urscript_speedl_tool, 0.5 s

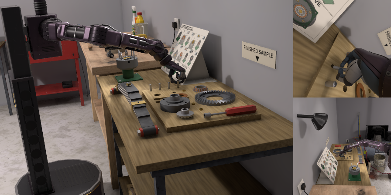R 118 471 1635, -1 98 -18, 100 0 -2, 2, tips 15 28 90, 16 46 92, 5 38 53, -9 35 47, -18 36 43. Base. Camera 514, -2 31 95, 100 7 0

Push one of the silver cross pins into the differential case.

speedl(in_tool([-0.017, 0.001, 0.028, -0.01, 0.30, 0.00]), a=5)
rq_move(255)
set_thumb([0.000, 0.000, 0.000])
set_index([0.000, 0.000, 0.000])
set_middle([0.000, 0.000, 0.000])
set_ring([0.000, 0.000, 0.000])
set_little([0.000, 0.000, 0.000])
set_base([0.000, 0.000, 0.000])
